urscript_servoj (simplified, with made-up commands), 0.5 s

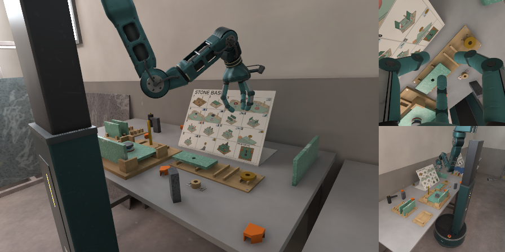R joints 35 11 114 24 -95 133, 420 -203 226, -1 -15 -99, -95 -30 5, 45, tips 0 -31 153, 27 15 152, -27 15 153. Torso joints 831. Base. Camera -255 -656 383, 65 71 -26, 72 -69 -7
servoj([0.6049, 0.1880, 1.9914, 0.4225, -1.6505, 2.3218])
rq_move(177)
set_thumb([0.000, -0.031, 0.153])
set_index([0.027, 0.015, 0.152])
set_middle([-0.027, 0.015, 0.153])
set_torso([0.831])
set_base([0.000, 0.000, 0.0000])

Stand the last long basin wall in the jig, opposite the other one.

servoj([0.7684, 0.5184, 1.4458, 0.3281, -1.3257, 2.5760])
set_index([0.026, 0.015, 0.152])
set_base([0.000, 0.000, -0.0003])
